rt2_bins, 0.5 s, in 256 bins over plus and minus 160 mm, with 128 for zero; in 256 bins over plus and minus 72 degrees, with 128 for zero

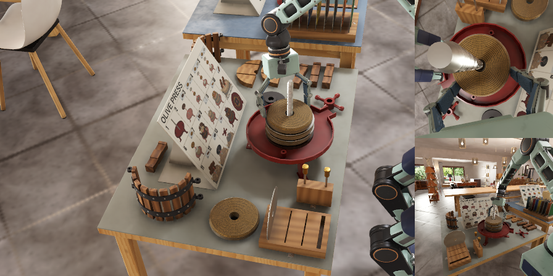R 500 18 152, -14 25 -96, 87 49 0, 129. Base. Camera 307 1280 1274, 25 -68 -69, -96 -26 -9

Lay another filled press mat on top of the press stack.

0 128 129 127 127 128 128 0 128 128 128
